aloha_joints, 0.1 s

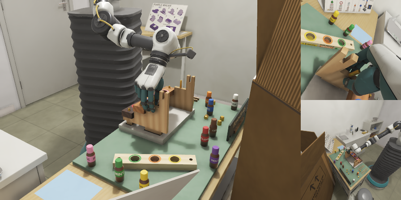R joints 20 37 60 -3 -87 94, 380 -647 129, 0 -1 -100, -32 -95 0, 8, tips 15 35 124, 24 58 125, 6 58 125, -10 40 65, -21 39 59. Torso joints 450. Base. Camera 547 -1372 513, -21 88 -43, 97 23 0
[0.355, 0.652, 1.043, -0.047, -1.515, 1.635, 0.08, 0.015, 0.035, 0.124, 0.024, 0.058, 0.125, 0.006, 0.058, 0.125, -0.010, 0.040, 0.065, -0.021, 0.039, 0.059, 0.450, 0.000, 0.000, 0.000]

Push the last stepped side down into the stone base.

[0.348, 0.655, 1.056, -0.043, -1.523, 1.636, 0.00, 0.018, 0.064, 0.112, 0.022, 0.045, 0.120, 0.005, 0.044, 0.118, -0.010, 0.040, 0.063, -0.021, 0.039, 0.056, 0.450, 0.000, 0.000, 0.000]
